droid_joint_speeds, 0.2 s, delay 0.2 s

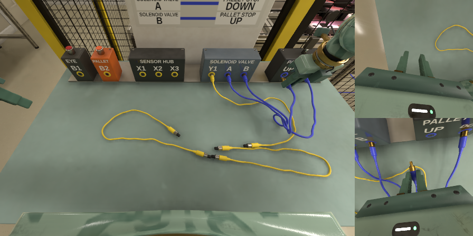R joints 102 69 -96 101 109 -85 50, 534 -386 93, 26 5 -96, 13 -99 -2, 13. L joints 120 92 -95 130 128 -107 57, 386 386 178, 24 -7 -97, -27 -96 0, 28. Torso joints 282. Base. Head 0 57. Camera 158 0 454, 54 0 -84, 0 -100 0

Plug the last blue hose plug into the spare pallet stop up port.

[-0.18, -0.20, 0.01, -0.40, -0.09, 0.24, -0.20, 1.00, 0.01, 0.01, 0.01, 0.02, 0.01, -0.01, 0.02, 0.74, 0.000, 0.000, 0.000, 0.00, 0.00, 0.00]
